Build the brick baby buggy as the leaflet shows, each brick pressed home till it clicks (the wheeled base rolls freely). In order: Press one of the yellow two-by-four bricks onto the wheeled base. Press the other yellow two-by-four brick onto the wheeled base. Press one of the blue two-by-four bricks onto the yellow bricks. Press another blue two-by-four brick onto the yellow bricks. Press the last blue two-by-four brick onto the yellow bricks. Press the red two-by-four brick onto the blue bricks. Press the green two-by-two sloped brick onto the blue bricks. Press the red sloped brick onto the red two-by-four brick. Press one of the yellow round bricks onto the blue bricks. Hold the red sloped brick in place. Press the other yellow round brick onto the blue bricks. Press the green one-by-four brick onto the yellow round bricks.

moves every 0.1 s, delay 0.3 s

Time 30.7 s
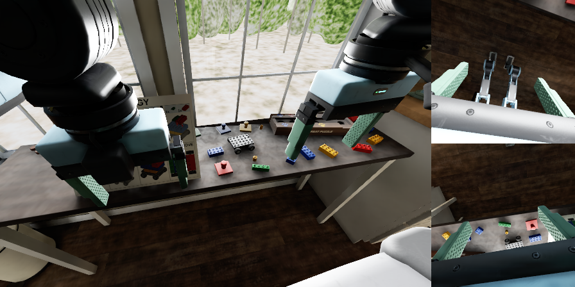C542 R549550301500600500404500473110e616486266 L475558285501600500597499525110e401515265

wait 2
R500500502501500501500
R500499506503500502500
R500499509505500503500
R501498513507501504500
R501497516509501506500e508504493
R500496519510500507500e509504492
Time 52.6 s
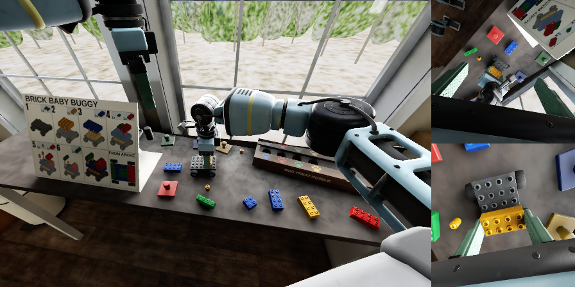C542 R492613351498600500499500600062e562549318 L462543338500600500457499590110e426508274

R500499500
R498497500
R498497499
hold
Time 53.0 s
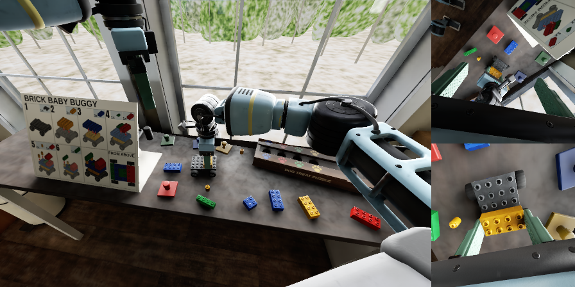C542 R493613351498600500499500600062e563548317 L462543338500600500457500590110e426507273

hold
hold
R501500500500500501500
R502500500
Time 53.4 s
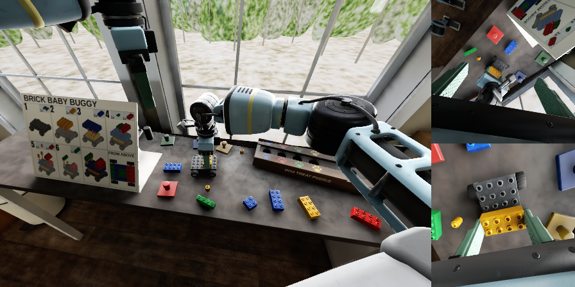C542 R492612350498600499499501600062e562548317 L462543338500600500457500590110e426507273

R502502500
R501504500
R500506500
R500508500
R500514500e498503500
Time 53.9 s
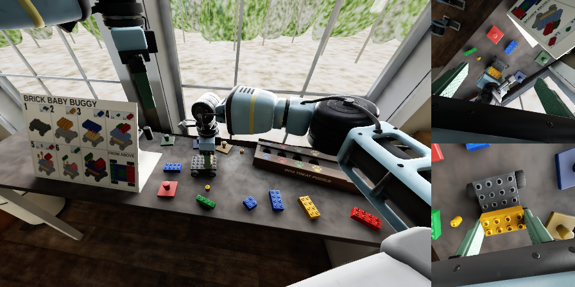C542 R493612350497600499499500600062e563548317 L462543338500600500457500590110e426507273

R501520500
R502522500
hold
hold
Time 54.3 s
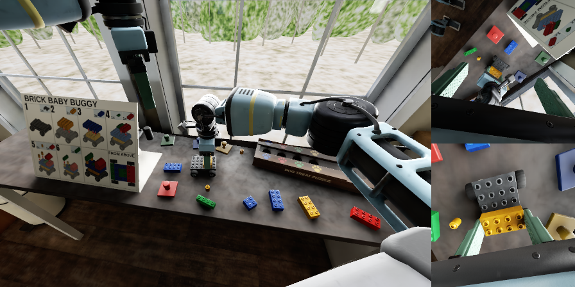C542 R492613351497600500499499600062e563548318 L462543338499600500457500590110e426507273

hold
hold
hold
hold
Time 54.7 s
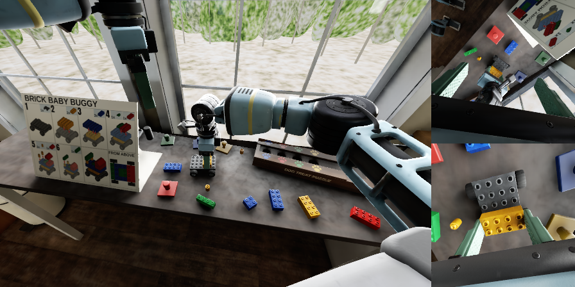C542 R492613351497600500499500600062e563548318 L462542338500600500457499590110e426507273

hold
R503520500
R503512500
R503503500
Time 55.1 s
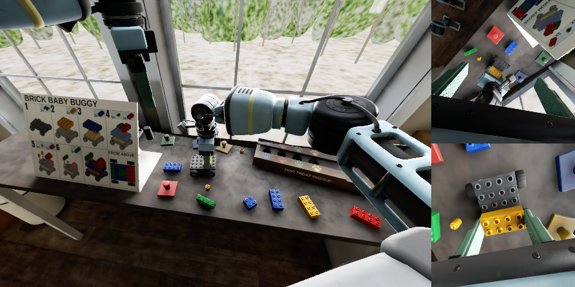C542 R492613351497600500499500600062e563548318 L462542338500600500457499590110e426507274

R500499500
R497497500
R497496499
hold
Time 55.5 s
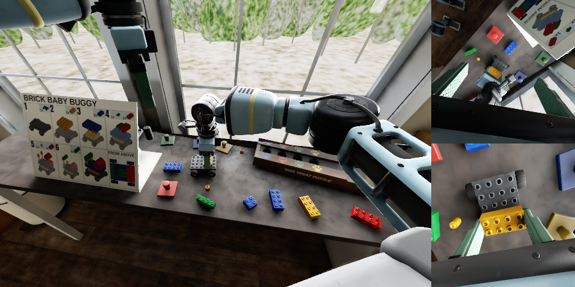C542 R493613350498600500499500600062e563547317 L462543338500600500457500590110e426507273

hold
hold
R502501500
R503502500
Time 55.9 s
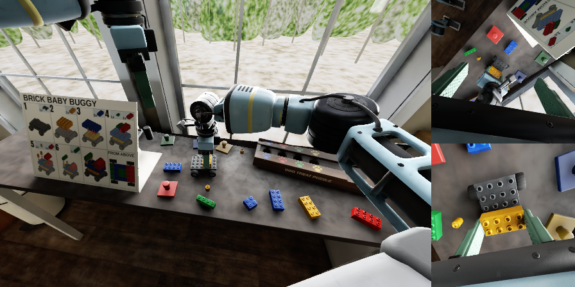C542 R492611350498600499499500600062e563547317 L462542338500600500457500590110e426507273

R502503500
R501504500
R500506500
R500509500
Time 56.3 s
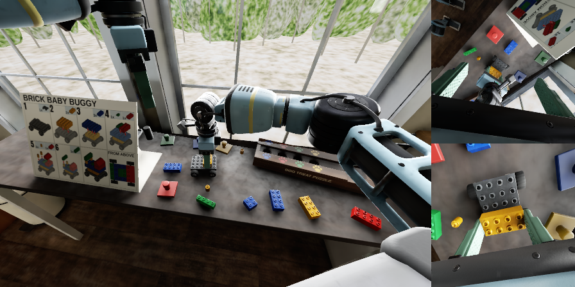C542 R492612350498600499499500600062e563547317 L462542338500600500457500590110e426507273

R500514500
R501520500500500500500
R502520500
hold
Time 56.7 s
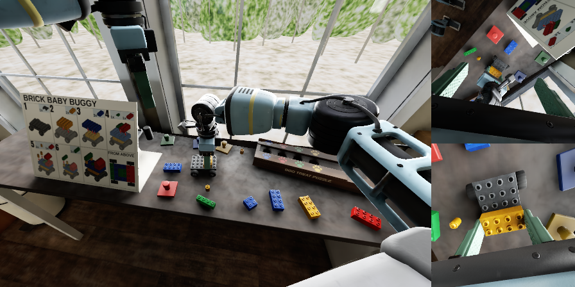C542 R492613351497600500499500600062e563548318 L462542338500600500457500590110e426507273

hold
R502511500
R502504500499500500513
R501502500
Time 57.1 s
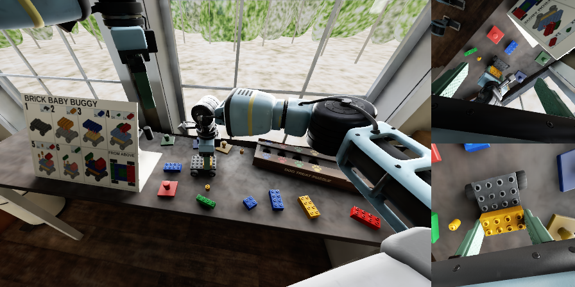C542 R492614351497600500499500600062e563548318 L462542338500600500457499590110e426507273

hold
hold
R500497499
R500489500
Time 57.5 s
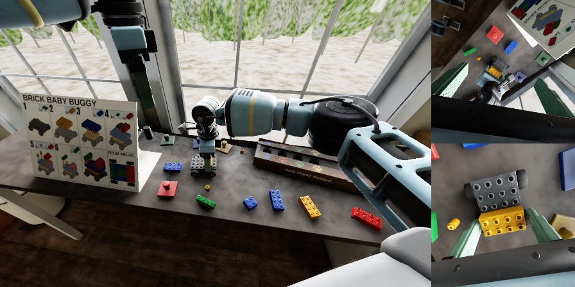C542 R493615350498600500499500600075e563548317 L462543338500600500457500590110e426507272

R503480499
R519479490500499500500
R536483481500498500500
R548489476500497500500
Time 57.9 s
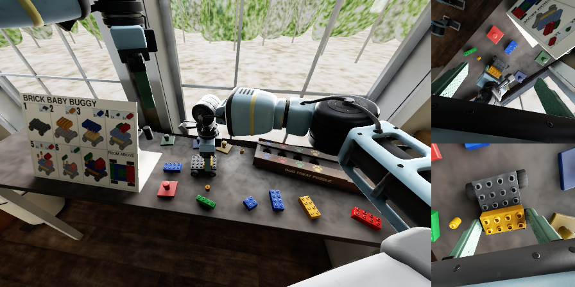C542 R493612350497600500499500600075e564547317 L462542338500600500457500590110e426507272

R552496473500497499506
R553501472499496499500e554494486
R553502473499496499500
R553502473499496499500
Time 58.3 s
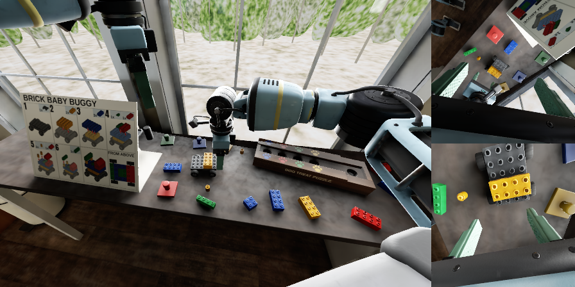C542 R506605344497600500496500600075e580543316 L462542338500600500457500590110e426507273

R553502472499496499500
R554502472499496499500 L500500500
R553502473500496499500
R553503473500496499500
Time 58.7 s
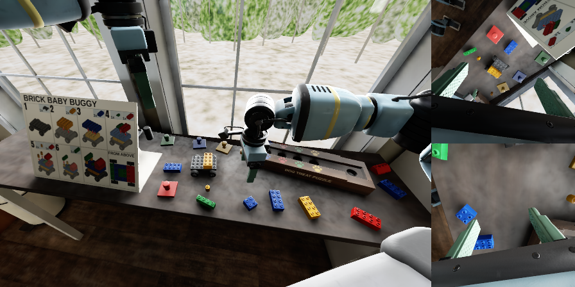C542 R529605333498600500490500600081e603541309 L462543338500600500457500590110e426507273

R553503472499496499500
R551505473499496499500
R546506476
R534509482
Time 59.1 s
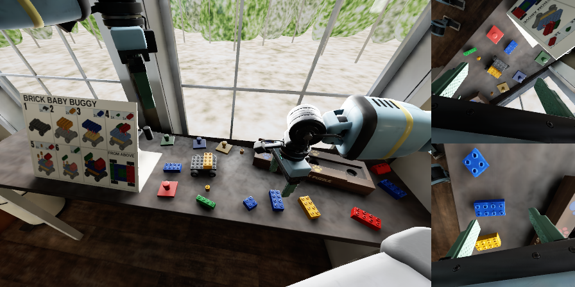C542 R552606321499600501484499599081e625543294 L462543338500600500457500590110e426507273

R521510489499499500500
R509507496
R502503500
hold
